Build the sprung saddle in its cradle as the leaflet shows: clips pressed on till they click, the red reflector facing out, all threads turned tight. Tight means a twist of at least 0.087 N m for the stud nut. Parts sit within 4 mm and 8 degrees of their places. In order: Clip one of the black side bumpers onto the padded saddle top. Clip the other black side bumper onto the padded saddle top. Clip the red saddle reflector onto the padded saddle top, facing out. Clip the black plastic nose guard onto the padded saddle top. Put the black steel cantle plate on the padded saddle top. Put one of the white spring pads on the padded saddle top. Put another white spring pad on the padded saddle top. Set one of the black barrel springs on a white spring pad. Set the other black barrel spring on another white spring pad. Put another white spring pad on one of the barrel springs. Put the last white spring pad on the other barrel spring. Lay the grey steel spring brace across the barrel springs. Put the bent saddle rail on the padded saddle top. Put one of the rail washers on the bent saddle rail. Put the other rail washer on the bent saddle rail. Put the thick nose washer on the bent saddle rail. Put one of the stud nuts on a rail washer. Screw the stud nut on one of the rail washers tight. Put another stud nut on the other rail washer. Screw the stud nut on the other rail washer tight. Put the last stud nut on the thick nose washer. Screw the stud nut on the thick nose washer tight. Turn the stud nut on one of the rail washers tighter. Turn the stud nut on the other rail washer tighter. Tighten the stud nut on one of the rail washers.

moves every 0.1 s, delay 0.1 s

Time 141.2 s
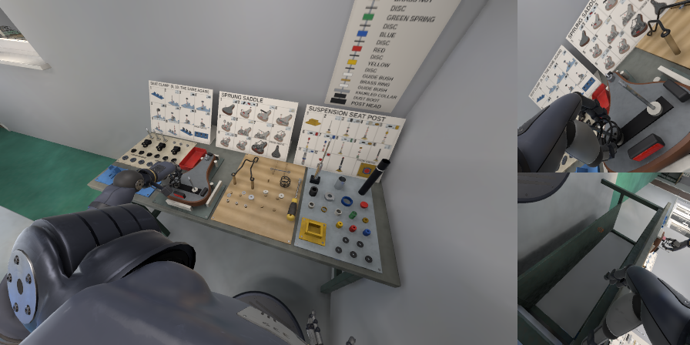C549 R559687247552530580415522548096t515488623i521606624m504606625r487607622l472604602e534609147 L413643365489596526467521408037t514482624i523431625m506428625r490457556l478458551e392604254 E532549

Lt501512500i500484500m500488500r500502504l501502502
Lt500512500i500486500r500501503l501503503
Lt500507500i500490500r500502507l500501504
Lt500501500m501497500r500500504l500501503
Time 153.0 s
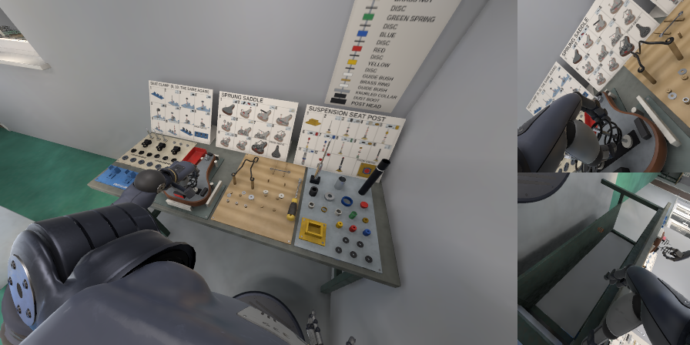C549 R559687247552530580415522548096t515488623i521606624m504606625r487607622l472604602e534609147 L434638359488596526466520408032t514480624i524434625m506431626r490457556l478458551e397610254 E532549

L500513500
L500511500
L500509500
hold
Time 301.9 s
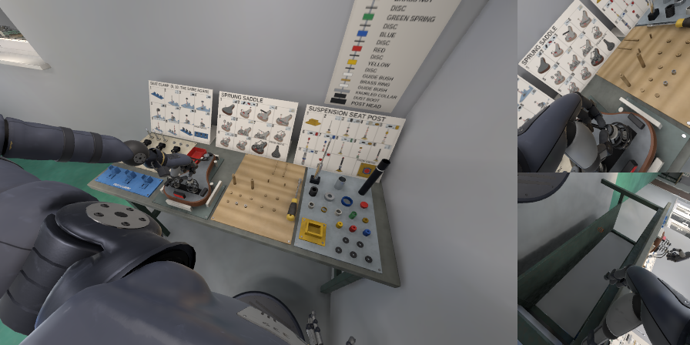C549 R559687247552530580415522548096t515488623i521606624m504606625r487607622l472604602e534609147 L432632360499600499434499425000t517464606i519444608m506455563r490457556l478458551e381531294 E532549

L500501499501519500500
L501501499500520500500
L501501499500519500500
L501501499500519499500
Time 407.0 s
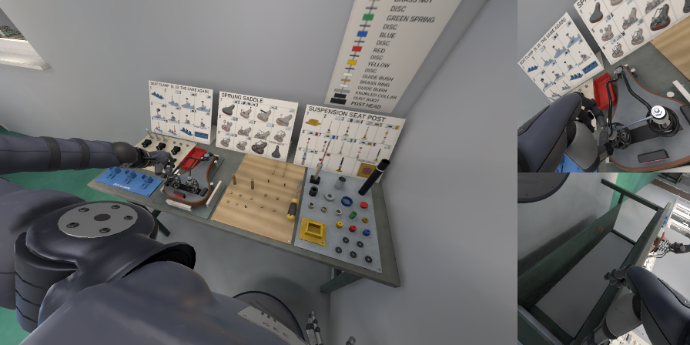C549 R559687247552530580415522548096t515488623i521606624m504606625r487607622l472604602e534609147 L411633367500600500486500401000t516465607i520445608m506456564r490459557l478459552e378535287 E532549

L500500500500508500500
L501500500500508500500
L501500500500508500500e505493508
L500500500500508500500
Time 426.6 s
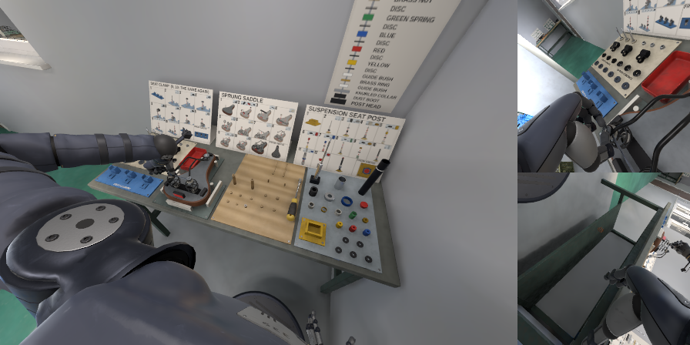C549 R559687247552530580415522548096t515488623i521606624m504606625r487607622l472604602e534609147 L410633366500600500587500450002t517468607i519444608m506457574r490460566l479461559e381550301 E532549

Lt500498499i500501499
Lt500495498i500502498m500500499r500500499l500500499
Li500503498m500500498r500500498
Lm500500497l500500498
Lt501496499i501504498r500499498
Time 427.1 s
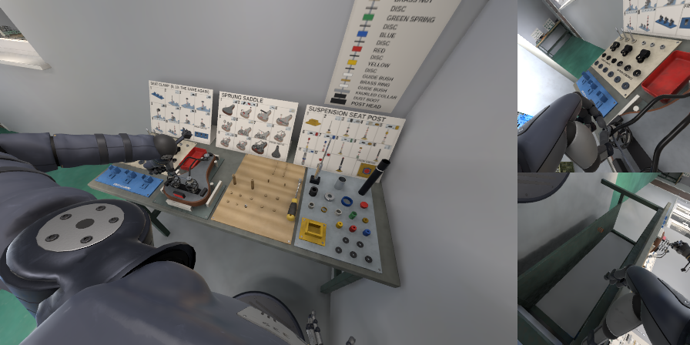C549 R559687247552530580415522548096t515488623i521606624m504606625r487607622l472604602e534609147 L410633366500600500587500450000t517465606i519445608m506456573r490460565l479461558e381550301 E532549

Lt501496498i501505497m500500498
Lt501495498i501506497r500499498l500500499
Lt500494497i501508496m500500499
Lt501493497m500500499
Li502509496l500500499
Lt501492496i502509495m500500499r500500499
hold
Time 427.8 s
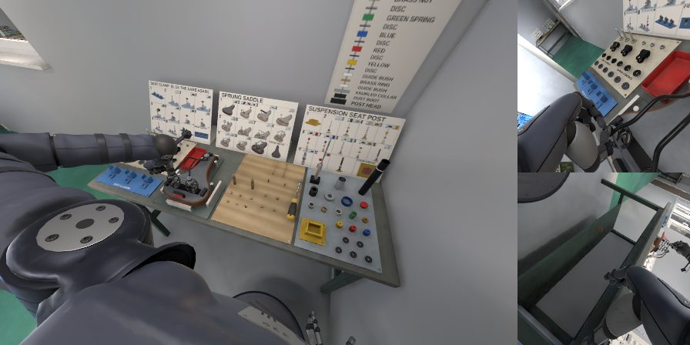C549 R559687247552530580415522548096t515488623i521606624m504606625r487607622l472604602e534609147 L410633366500600500587500450000t518465606i519445608m506456570r490459562l479461556e381550301 E532549

Lt501491495i502510494m500500499
hold
Lt501489494i500511493m500500499r500500499l500499499
Lt502488494i495511493m500500499
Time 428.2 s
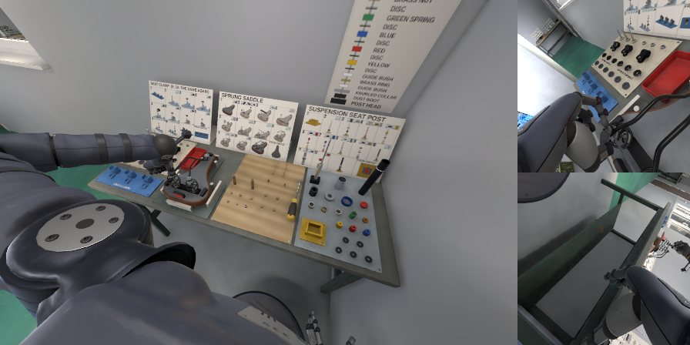C549 R559687247552530580415522548096t515488623i521606624m504606625r487607622l472604602e534609147 L411633366500600500587500450000t517464606i526447608m506456569r490459561l478461556e382550301 E532549

L499500499500500500500t503488494m500500498
Li501513492r500499499l501500499
Lt503487493i502513491
L497500495i502514491
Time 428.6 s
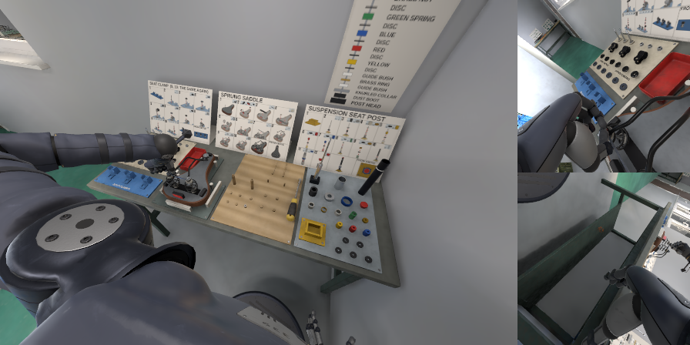C549 R559687247552530580415522547096t515488623i521606624m504606625r487607622l472604602e534609146 L411633366500600500586500450000t517464606i520446608m506456567r490459560l479460555e381550301 E532549

Lt503486492i502514490
hold
Lt503485491i503515489r499500499
L497500496
Lt503484490i503516488m500499499l500499499
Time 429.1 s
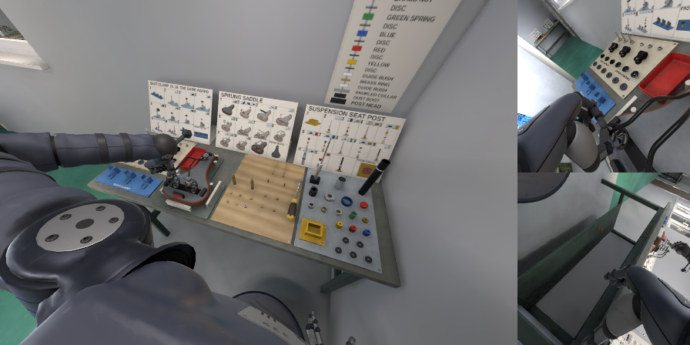C549 R559687247552530580415522547096t515488623i521606624m504606625r487607622l472604602e534609146 L411633366500600500586500449000t517464606i520446608m506456567r490458560l479460554e381550300 E532549

hold
Lt504482489i504517488r500500499
hold
Lt504481488i504517487m500500499l500500499
hold
Lt504480487i504518486m500500499r500499499
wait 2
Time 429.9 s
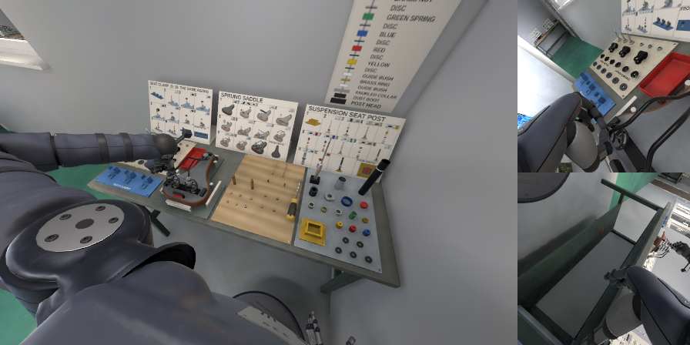C549 R559687247552530580415522547096t515488623i521606624m504606625r487607622l472604602e534609146 L411633366500600500586500449000t517464606i519448608m507455565r490458558l478459552e381550301 E532549

Lt505479486i504518486m500500499r500500499
Lt503479487i504517487l500500499
Lm500500499
Lt503478486i504518486r500499499
Lt503477484m500500499
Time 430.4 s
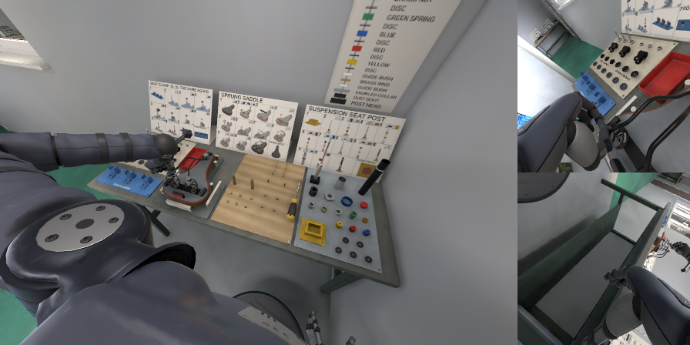C549 R559687247552530580415522547096t515488623i521606624m504606625r487607622l472604602e534609147 L411632366500600500586500449000t518460605i520451606m507455564r490458557l478459552e381550301 E532549

L499500499500500500500i504519484
Li505519484l501499499
Lr500500499
Lt503478484i504518485
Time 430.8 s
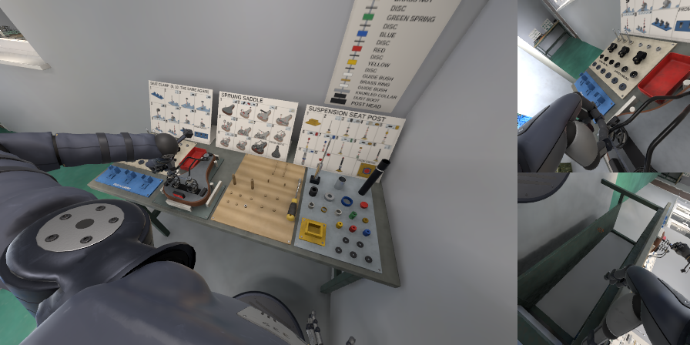C549 R559687247552530580415522547096t515488623i521606624m504606625r487607622l472604602e534609147 L412632367501600500586500449000t518460606i520451607m507455563r490457556l478458551e381550301 E532549

L500500499500500500500t503478485
Ll500500501
Lt503480485i504517486
Lt503482486i504515487r500500501
Li504514487m500500501
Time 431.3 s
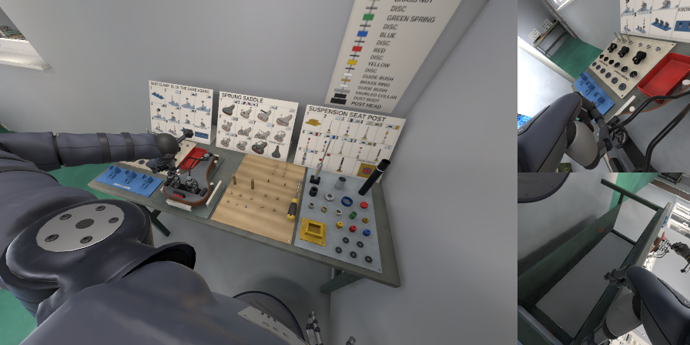C549 R559687247552530580415522548096t515488623i521606624m504606625r487607622l472604602e534609147 L412632367501600500586500449000t518459606i520451607m507455563r490457556l478458551e382550302 E532549

L500500500t503481485i504515486
Lt503480483i505517484
Li505516484m500500499r500500499
Lt503481482
Lt503483484i505514486
Lt502491491i503506493m500500502r500501502l501501502
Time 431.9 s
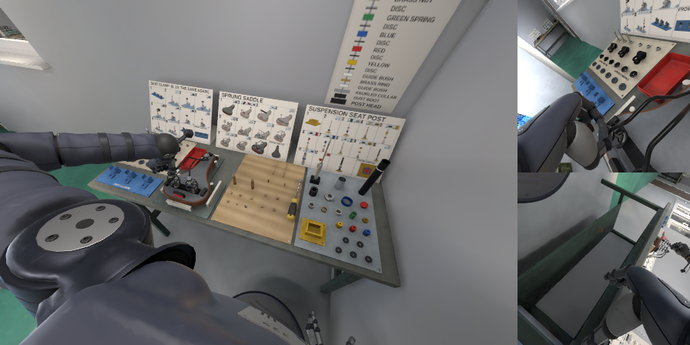C549 R559687247552530580415522548096t515488623i521606624m504606625r487607622l472604602e534609147 L412632367501600500586500449000t518459604i520450605m507455563r490457556l478458551e382550302 E532549

Lt500505499i500492500m500501505r500502506
Lt499514503i499484503m500501507r500501506l500502504
Li499484505r500501504l500501503
Lt499509502i499490503m499500506r500500502
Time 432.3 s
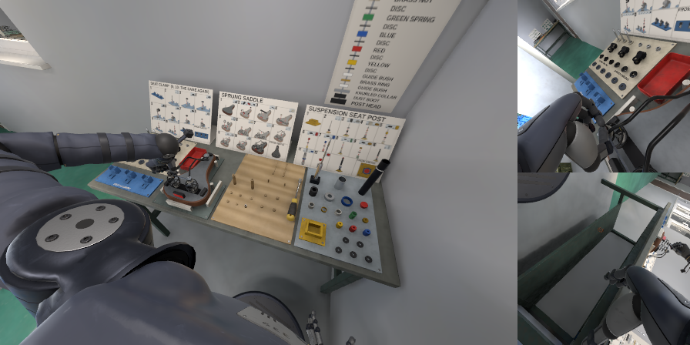C549 R559687247552530580415522548096t515488623i521606624m504606625r487607622l472604602e534609147 L412632367501600500586500449008t517470606i519437607m507457569r490459562l478460555e382550302 E532549

L499500499t500501500i500498501m499500505r500500502l500500502
L495500498500499500500i499502500m500500504
L492500497t500498500i500503500r500500502l500500502
L494501498499499501500r500500502
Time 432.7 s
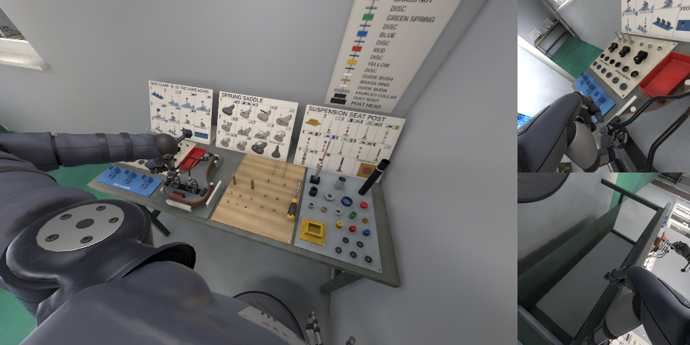C549 R559687247552530580415522548096t515488623i521606624m504606625r487607622l472604602e534609147 L410632366501600500586500450010t517471606i518435608m506457574r490459564l478460557e381550301 E532549

Lt500498501i500504500r500501502l501501502
L500500500500499500500t500498501i500504500l501501502
Lt500497501i500504500
Lt500497500i500504500
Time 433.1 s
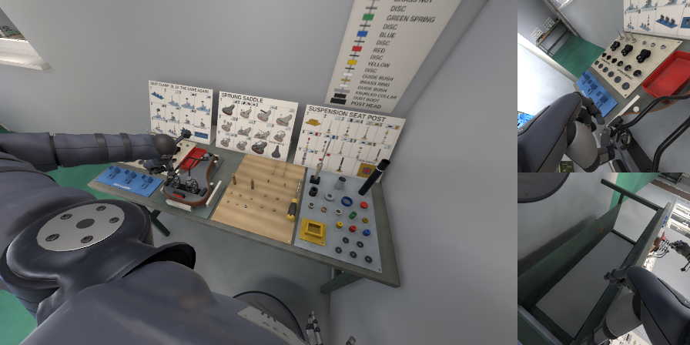C549 R559687247552530580415522548096t515488623i521606624m504606625r487607622l472604602e534609147 L410633366500600500587500451006t517469607i518439608m507457575r490460566l479461559e381550301 E532549

Lt500497500i500504500
Lt500501500i500504500
Lt500502499i500505499
Li500505499
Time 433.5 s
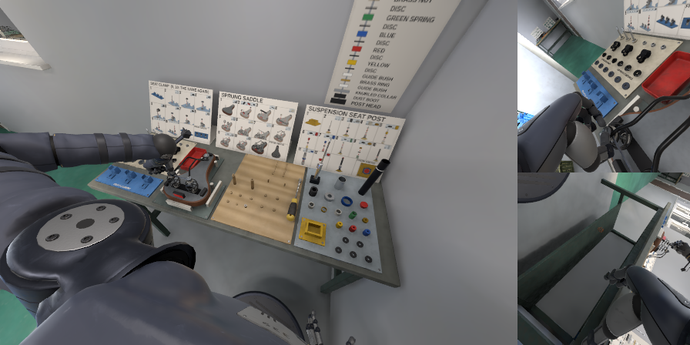C549 R559687247552530580415522548096t515488623i521606624m504606625r487607622l472604602e534609147 L410633366500600500587500451002t517468607i518444608m507457574r490460566l479461560e381550301 E532549

Lt501497498i501502498m500500499
Lt501500500i500499500m499500500
L501500500t500496500i500502500
Lt501493497i501507497m500500499r500500499l500500499
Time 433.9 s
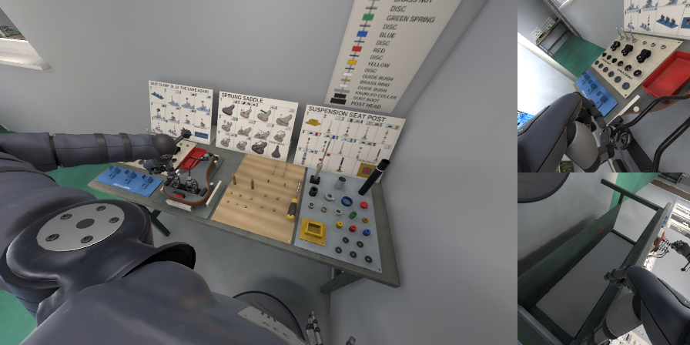C549 R559687247552530580415522548096t515488623i521606624m504606625r487607622l472604602e534609147 L410633366500600500587500451001t518468606i519446608m506457574r490460566l479461560e381550301 E532549

Lt501483491i503515489m500500497r500500497l500500497
Lt503476484i505522482l501500497
Lt503477484m500500497r500500497
Lt503475483i505524481m500500497r500500497l501499497
